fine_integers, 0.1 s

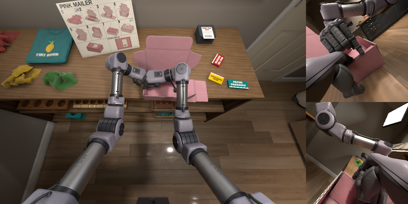R 536 47 944, -2 54 -84, -4 84 54, 0, tips 21 44 80, 21 52 126, 5 44 75, -11 39 65, -27 38 59. L 584 59 886, -2 -19 -98, 7 98 -20, 42, tips 15 -20 124, 23 -78 125, 5 -76 125, -13 -76 122, -34 -75 110. Base. Head 0 69. Camera 217 1 1526, 37 0 -93, 0 -100 0
53550,4727,94376,740,-30050,-8752,0,2078,4443,8021,2080,5187,12601,500,4352,7453,-1127,3942,6478,-2706,3766,5935,58420,5879,88594,-1063,-31072,3069,4171,1492,-2028,12396,2328,-7768,12493,500,-7630,12495,-1336,-7587,12158,-3396,-7516,10953,0,0,0,11,11986

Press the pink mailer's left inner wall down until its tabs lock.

53229,4544,92658,645,-29994,-8355,0,2074,4445,8019,1880,3036,11652,500,4352,7444,-1126,4033,6669,-2681,3775,5917,58158,5774,88624,-1113,-31178,3033,4088,1499,-2003,12398,2333,-7467,12538,500,-7575,12480,-1330,-7672,12173,-3416,-7459,10952,-4,-18,0,6,11984
